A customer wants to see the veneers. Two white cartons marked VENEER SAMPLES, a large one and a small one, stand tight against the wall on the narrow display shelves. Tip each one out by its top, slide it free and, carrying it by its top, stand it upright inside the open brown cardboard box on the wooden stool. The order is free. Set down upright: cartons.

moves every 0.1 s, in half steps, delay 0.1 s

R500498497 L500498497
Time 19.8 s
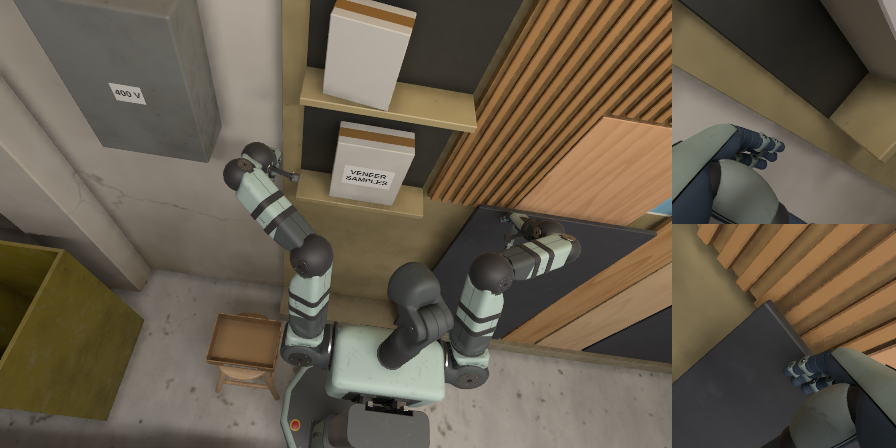C559 R664741395500600499511501599080t513490603i518589604m503590605r489590602e611684335 L484711415501600500489500401081t513510603i518411604m503411605r489410602e511680338

Lt500501500i500498500
Lt500507497i500492496m500495498r500498499
Lt500513493i500486492m500490494r500492496
Lt499517489i500481487m500483488r500488493
Lt500514489i500485490m500487491r500483488
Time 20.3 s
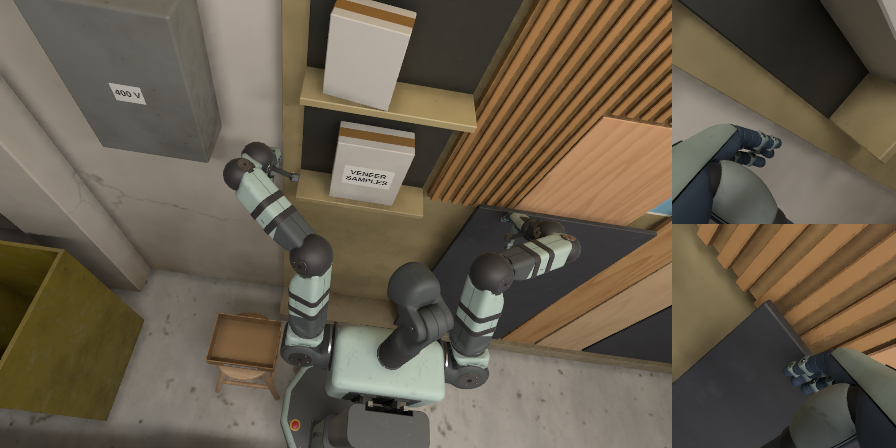C559 R664741395500600499511501599080t513490603i518589604m503590605r489590602e611684335 L484711415501600500489500401081t513517601i518406602m503406603r489407601e511680338

Li500491492m500491493
Li500496495m500494495r500492493
L500500497t500502498m500496497
hold
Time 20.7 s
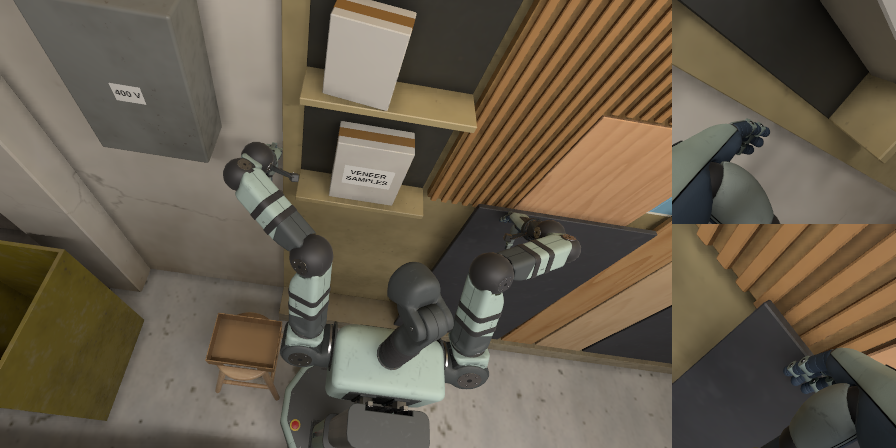C559 R664741395500600499511501599080t513490603i518589604m503590605r489590602e611684335 L484711415501600500489500401081t513530590i518391591m503391592r489391589e511680338

hold
L500498500500496497500
L500496507501490494500
L501494514500482490500
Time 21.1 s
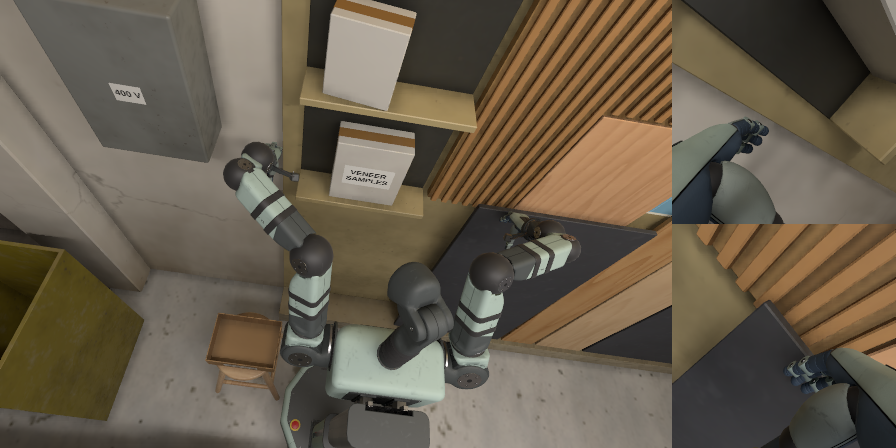C559 R664741395500600499511501599080t513490603i518589604m503590605r489590602e611684335 L485711415501600500490500400081t512531589i518390589m503389591r489389588e511680338

L501494522501476487500e489500498
L503490528501468482500e486498495
L505486531502460476500e483498497
L507480534502454472500e482500499
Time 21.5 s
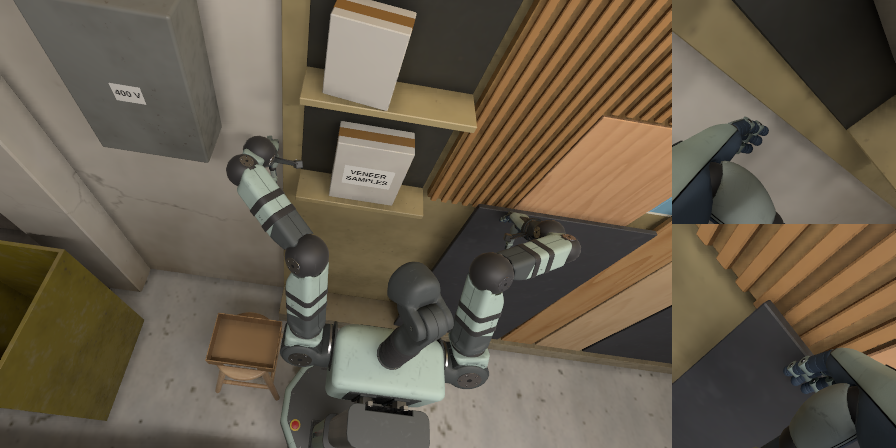C559 R664741395500600499511501599080t513490603i518589604m503590605r489590602e611684335 L485710420511599501507500400081t512531589i518390589m503389591r489389588e509680338

L510474535503448466500e479500498
L513468535502442459500e478500496
L519462533502436452500e476502495
L523454528500432446500e476502495
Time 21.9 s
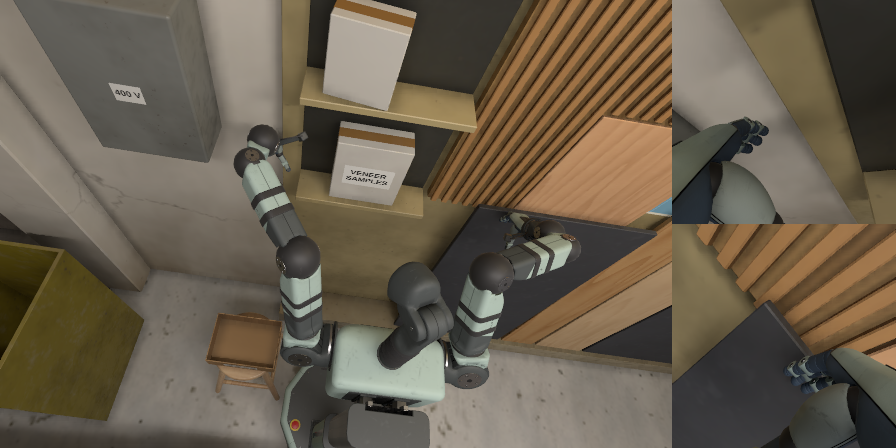C559 R664741395500600499511501599080t513490603i518589604m503590605r489590602e611684335 L488704429537592512548492413081t512531589i518390589m503389591r489389588e504679337

L526450518500430438500e475502493
L521446509498426432500e475500493
L512448499492422427500e474502494
L493458490485418425500
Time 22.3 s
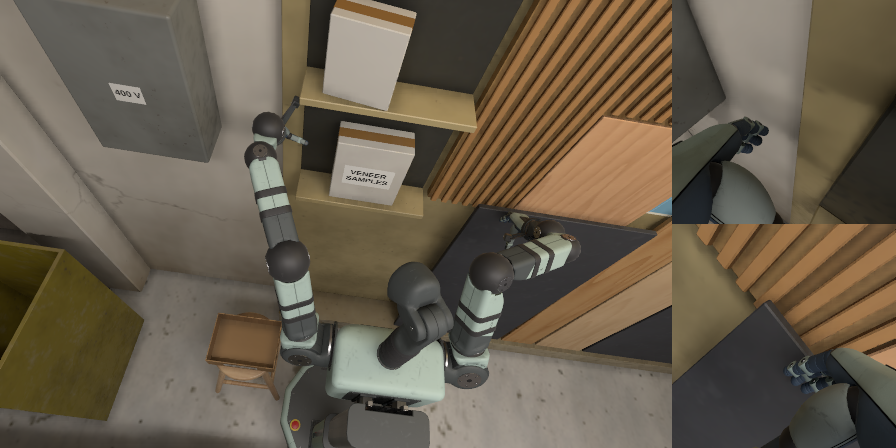C559 R664741395500600499511501599080t513490603i518589604m503590605r489590602e611684335 L494693434562569537575461447081t512531589i518390589m503389591r489389588e499680335

L470474482478416425500
L455488476473414426500
R499500498 L458496469469414423500
L466500460467418420500e474510504
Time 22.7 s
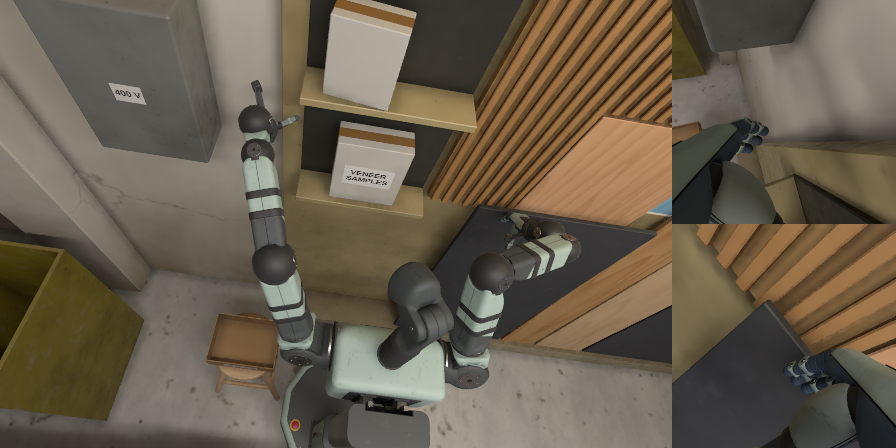C559 R664741395500600499511501599080t513490603i518589604m503590605r489590602e611684335 L487687431561543567556417502081t512531589i518390589m503389591r489389588e492681334

L477500455464424420500
L488502449461428419500
L495500449458434422500
L502498449458442424500
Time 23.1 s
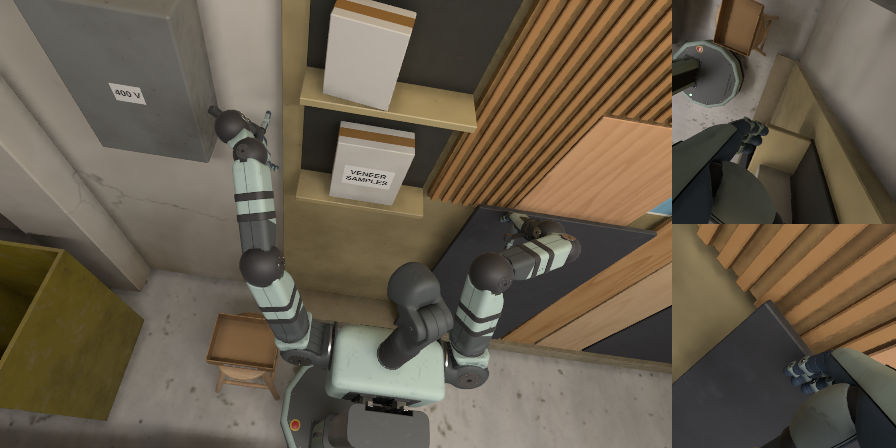C559 R664741395500600499511501599080t513490603i518589604m503590605r489590602e611684335 L482687423540534585490409541081t512531589i518390589m503389591r489389588e486682333

L508496450456450426500e481510508
L514492451457458430500
L517490455459464436500
L518486460463470443500
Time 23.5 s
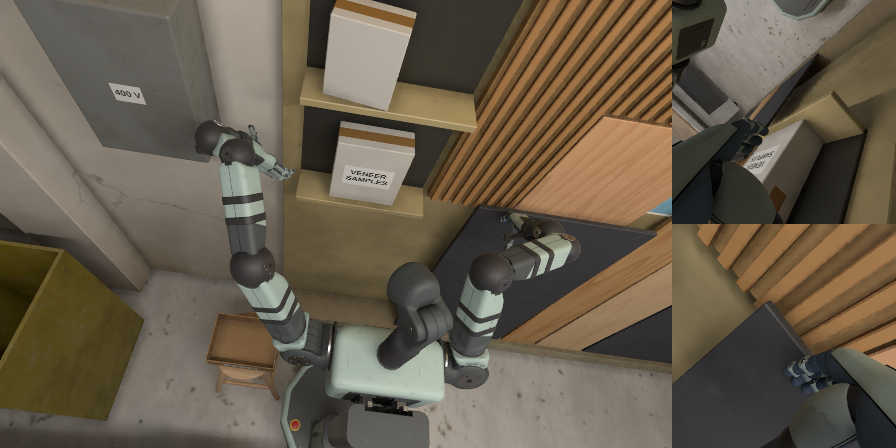C559 R664741395500600499511501599080t513490603i518589604m503590605r489590602e611684335 L484687413529543585433446551081t512531589i518390589m503389591r489389588e482684333

L516484464468476449500
L514484468471482457500
L511484475477488465500
L509488481483492473500
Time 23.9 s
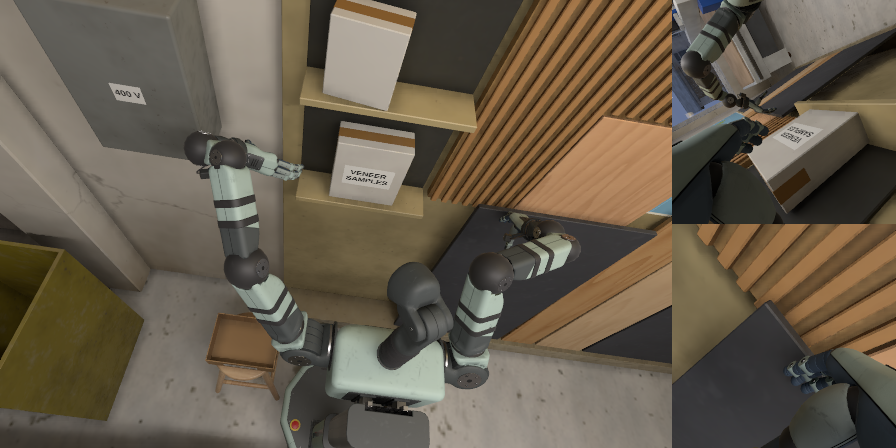C559 R664741395500600499511501599080t513490603i518589604m503590605r489590602e611684335 L486684407532551580413481546081t512531589i518390589m503389591r489389588e478685333

L508492487488494484500
L504496492494498492500
hold
L502498496500500500500
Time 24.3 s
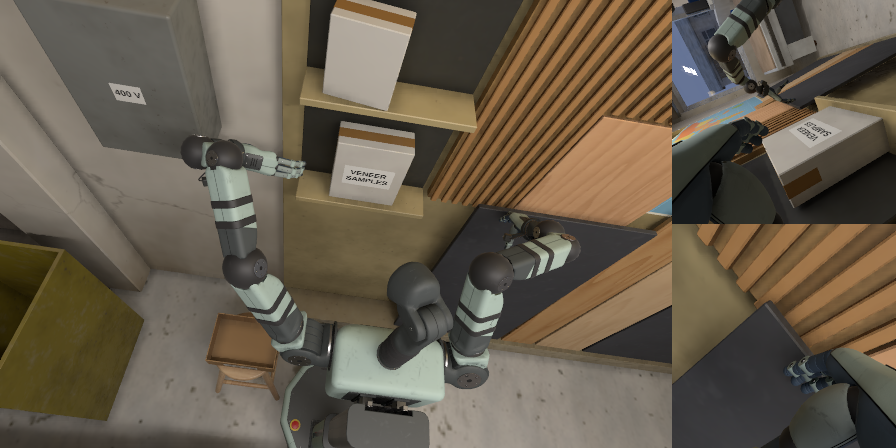C559 R664741395500600499511501599080t513490603i518589604m503590605r489590602e611684335 L488683404536554576410498543081t512531589i518390589m503389591r489389588e478686333

hold
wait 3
L503498493
hold
hold
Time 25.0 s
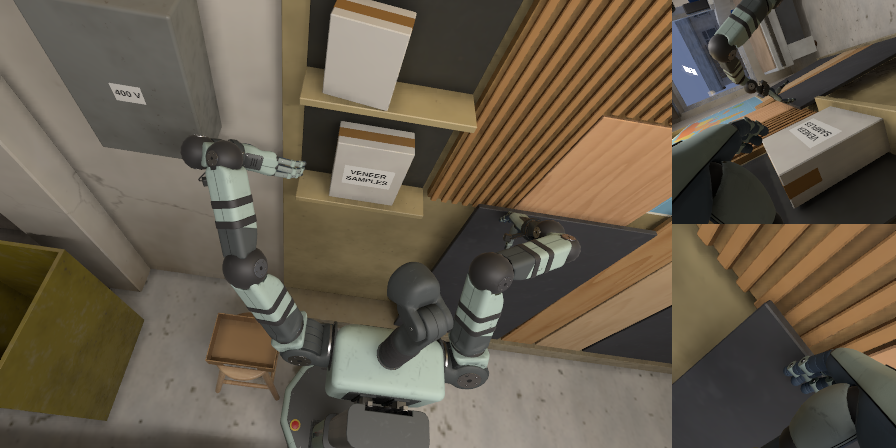C559 R664741395500600499511501599080t513490603i518589604m503590605r489590602e611684335 L488682404535554576410498543081t512531589i518390589m503389591r489389588e478686333

hold
hold
R504494482 L502496506507502503500t500497503i500503503m500504503r500503503e495506506
R509490464501498502500 L505494516515504507500t500494506i500507506m500507506r500506505
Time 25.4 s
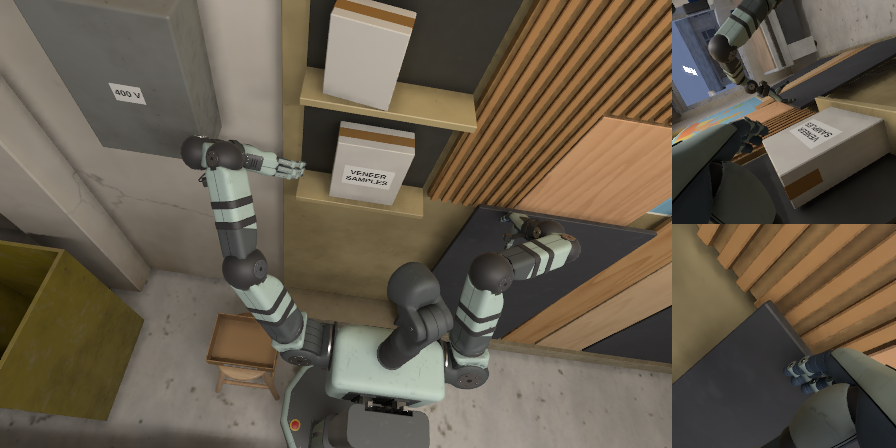C559 R664741395500600499511501599080t513490603i518589604m503590605r489590602e611684335 L488682404535554577410498543081t512531589i518390589m503389591r489389588e478686333

R514482441 L506492528524508510500t500491508i500510508m500510508r500509507
R517478428501496502500 L507488534531510512500t500490507i500511508m500511508r500511508
R517480431 L508488539535510514500i500509506m500506504r500510507e502510526
R513484443500496500500 L508488539537510513500t500495502m500506503r500505503
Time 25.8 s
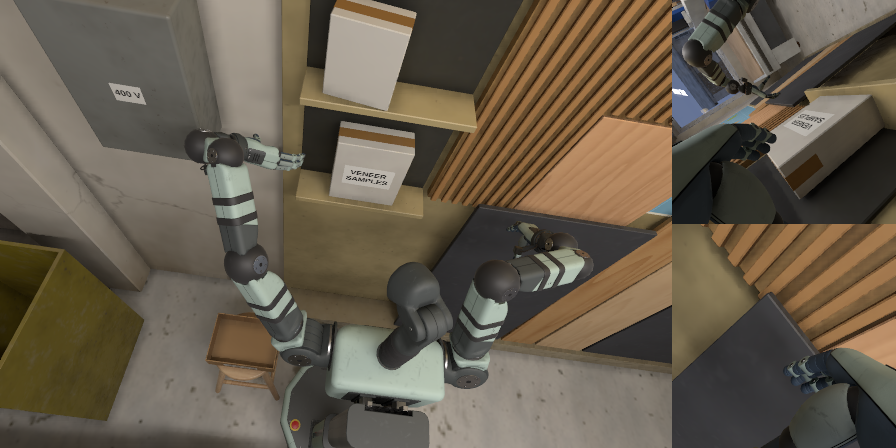C559 R666737383499600500509500600080t513490603i518589604m503590605r489590602e611681329 L489680411537542583413483547081t512521598i518401599m503401600r489400597e478687337

R510488456 L504488536535508514500t500495502i500504502m500504502r500504502
R507490468498498501500 L502490530535508517500t500497501i500505502m500504501r500502501
R504494482 L502488523535510517500t500504498i500501501m500501501r500501501
L503486518535510517500t500502499
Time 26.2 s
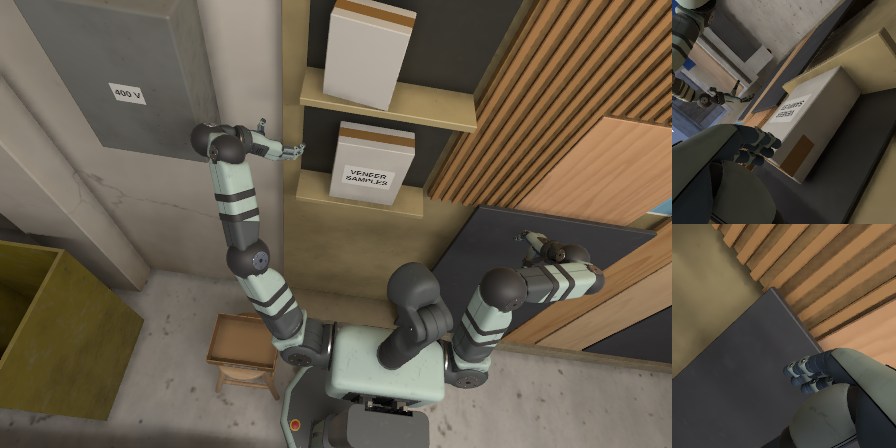C559 R668735375499600500507500600080t513490603i518589604m503590605r489590602e612679324 L490678419539524589420461545081t513516600i518407602m503406602r490405600e478689340

L502486513533508518500t500498501i500499500
L502486513533508518500t500489504i500506502m500503501e506500508
L503484510534508520500t501500500i500501500m500501500
L501484509534508520500t501500500
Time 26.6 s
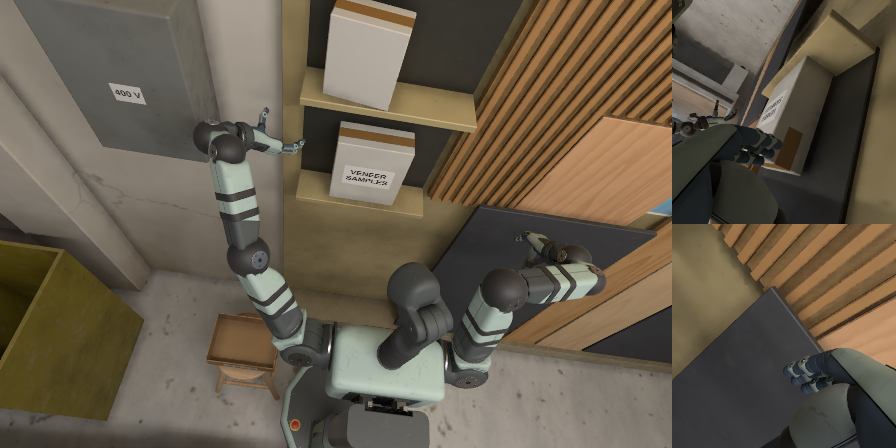C559 R668735374499600499507501600080t513490603i518589604m503590605r489590602e613679323 L490674423543507590429441538081t512513601i518409603m503407603r490405600e478689341

L501484504533508518500t500502500i500497499
L501484504533508518500m500499500
L500482503533508518500
L500482503531508519500
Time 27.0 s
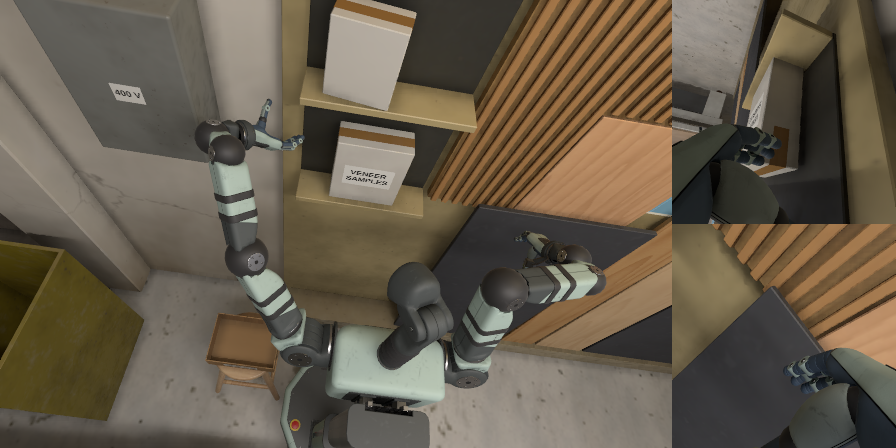C559 R668735375499600499507501600080t513490603i518589604m503590605r489590602e613679323 L490671425548492587440424526081t513515601i518406602m503406603r490405600e477690341

L498482501531508519500
L500482500534508520500
L500482500534508520500
L499480498533508518500
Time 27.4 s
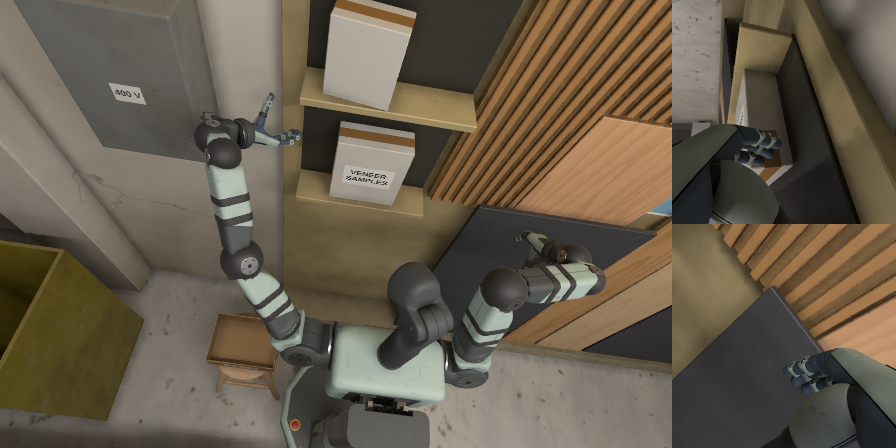C559 R668735375499600499507501600080t513490603i518589604m503590605r489590602e613679323 L490667425555479580453412509081t513515601i518406602m503406603r490405600e475690339

L500480497531508519500
L499480496531508519500
L501480494534508520500
L498482494534508520500
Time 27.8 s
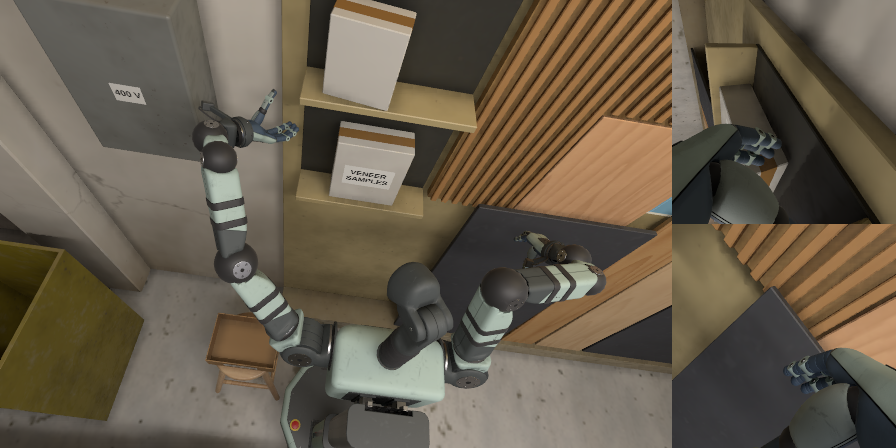C559 R668735375499600499507501600080t513490603i518589604m503590605r489590602e613679323 L490663425563471572464407493081t513515601i518406602m503406603r490405600e472691338

L498482494531508519500
L500480493531508519500
L501480492534506520500
L500482490534506520500
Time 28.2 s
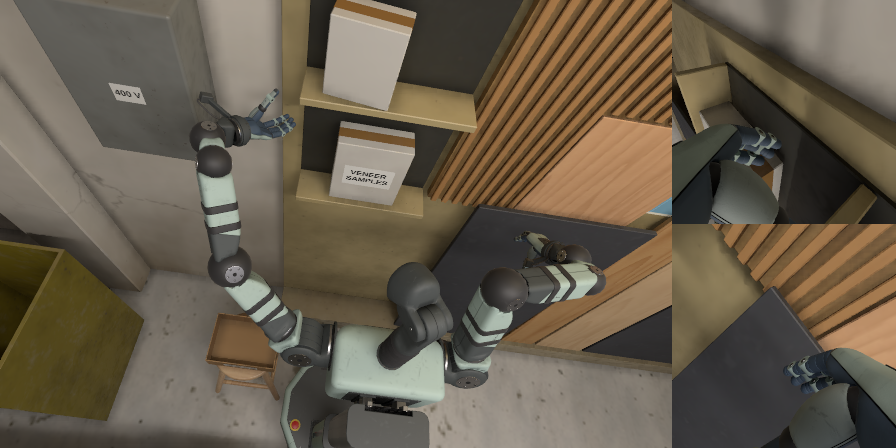C559 R668735375499600499507501600080t513490603i518589604m503590605r489590602e613679323 L490659424572464559478407470081t513515601i518406602m503406603r490405600e469693336

L499482488532506521500
L499482488532506521500
L501482487532504521500
L502482486531504519500
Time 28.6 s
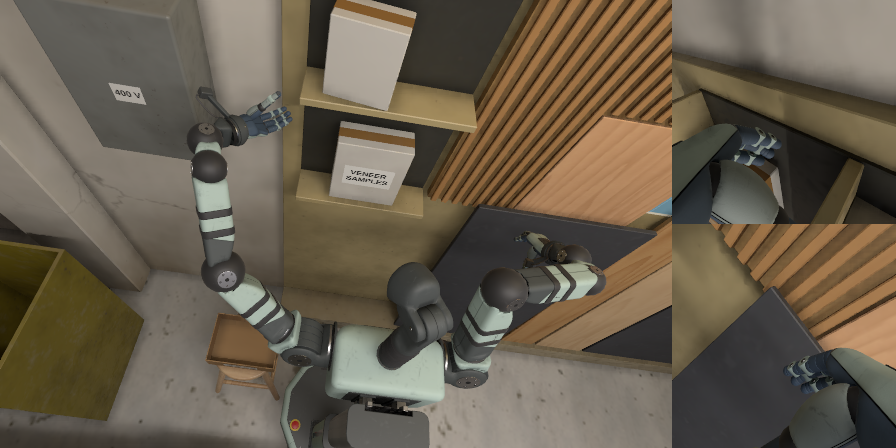C559 R668735375499600499507501600080t513490603i518589604m503590605r489590602e613679323 L490655422580463547490415449081t513515601i518406602m503406603r490405600e465695334

L502482486532504521500
L502482486532504521500
L502482486531502522500
L505482486531500522500
